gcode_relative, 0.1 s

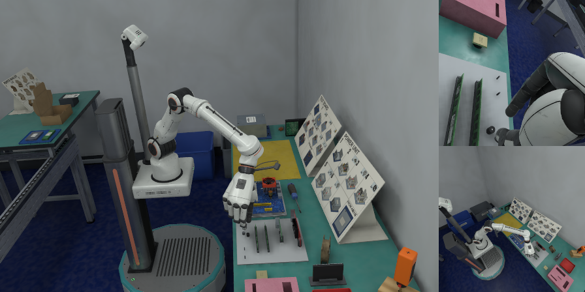R 472 -546 71, -1 0 -100, -39 -92 1, 10, tips 22 44 177, 22 88 178, 9 62 106, -14 57 94, -30 56 85. Base. Camera 493 -1769 1048, -7 89 -46, 100 3 -9

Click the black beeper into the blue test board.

G91 G1 X0.6 Y-0.5 Z-10.1 A-0.5 B0.4 C0.1 S9.5
